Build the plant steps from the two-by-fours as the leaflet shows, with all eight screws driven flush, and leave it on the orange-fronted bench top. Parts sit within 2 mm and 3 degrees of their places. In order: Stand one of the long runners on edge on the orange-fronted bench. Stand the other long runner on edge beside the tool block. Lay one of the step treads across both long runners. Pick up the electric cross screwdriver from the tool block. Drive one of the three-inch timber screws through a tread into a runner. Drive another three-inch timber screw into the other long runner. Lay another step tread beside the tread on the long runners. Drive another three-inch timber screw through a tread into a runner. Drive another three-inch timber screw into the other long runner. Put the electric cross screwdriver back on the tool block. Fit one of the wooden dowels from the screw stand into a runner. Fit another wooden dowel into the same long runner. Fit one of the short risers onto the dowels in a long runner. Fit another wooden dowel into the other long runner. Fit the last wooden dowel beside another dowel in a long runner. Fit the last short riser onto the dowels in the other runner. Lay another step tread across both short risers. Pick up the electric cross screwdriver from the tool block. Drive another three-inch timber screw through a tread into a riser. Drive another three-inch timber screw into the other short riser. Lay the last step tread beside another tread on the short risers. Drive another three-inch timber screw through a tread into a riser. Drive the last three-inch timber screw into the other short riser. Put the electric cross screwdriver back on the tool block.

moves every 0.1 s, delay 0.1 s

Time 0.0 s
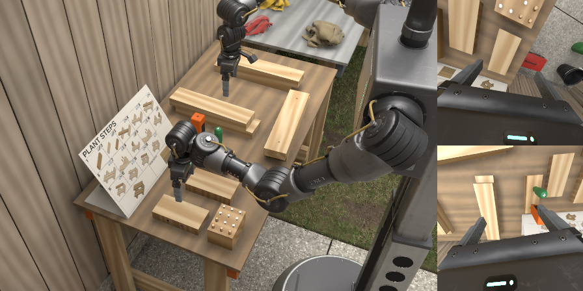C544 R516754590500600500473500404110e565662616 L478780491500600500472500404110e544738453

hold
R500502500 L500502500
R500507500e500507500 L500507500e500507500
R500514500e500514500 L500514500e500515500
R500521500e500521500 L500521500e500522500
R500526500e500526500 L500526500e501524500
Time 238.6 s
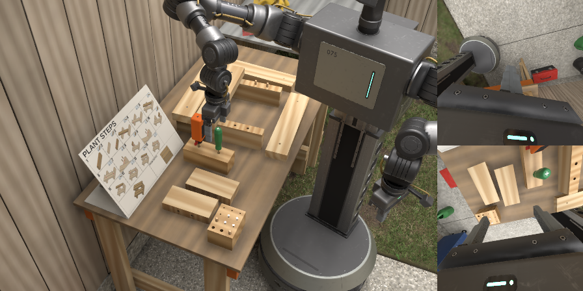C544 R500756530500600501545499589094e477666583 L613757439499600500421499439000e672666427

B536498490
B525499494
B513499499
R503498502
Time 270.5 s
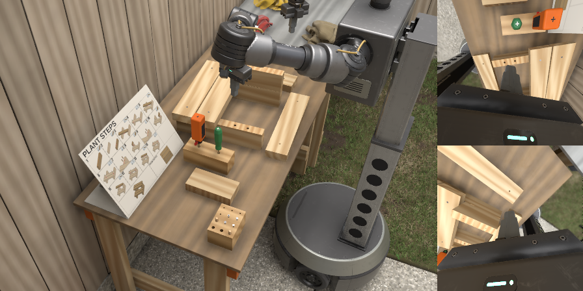C544 R586760696497600500594503533000e625669738 L519756579499600501426499567000e514667521

R508491519500537499500
R507491517500532499500e517495505
R506493514500525499500e515496505
R505494512500519499500e512496503
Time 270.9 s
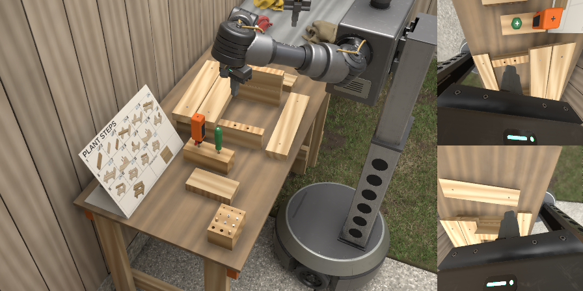C544 R589757703499600500599501486000e632668741 L519756579499600501426499567000e514667522

R504497508500511499500
hold
hold
hold
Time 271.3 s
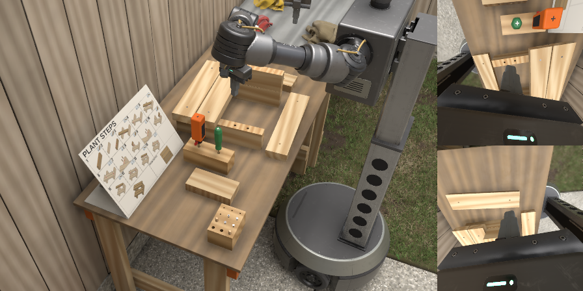C544 R590756706500600500596500473000e636667741 L520756579499600501426499567000e514667522

B500500501
B500500510
B500500526
R499500499 L500501498 B500500544
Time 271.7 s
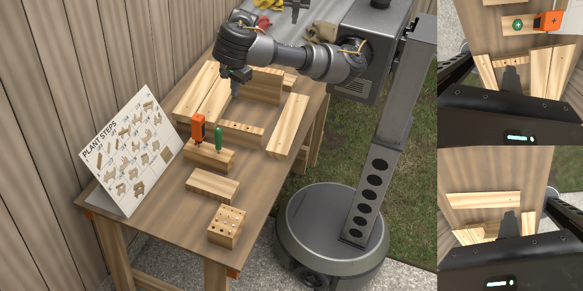C544 R588756705500600500597501475000e634667741 L520756577499600501425499566000e515667520

L499501496500499500500 B500500557
R498499497 B500500565
R499499498 B500500566
B500500561
